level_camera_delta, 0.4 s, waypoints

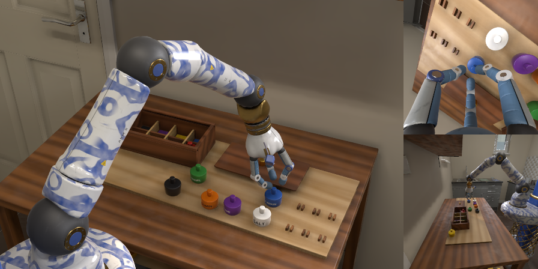R 156 963 1109, 27 96 -10, -88 29 39, 21, tips 0 -19 147, 16 9 147, -16 9 147. Base. Camera 1050, -1 60 80, 100 2 0

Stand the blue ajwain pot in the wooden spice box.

R499511500499500499501t500500500i501500500m500500500 B500500500
